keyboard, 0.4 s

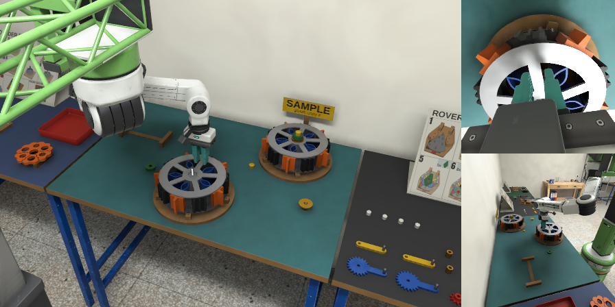R -97 869 1117, 0 100 0, 93 0 -36, 21. Base. Camera 984, 0 60 80, 100 0 0

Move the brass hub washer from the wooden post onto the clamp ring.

> d69 r4 s22 z38
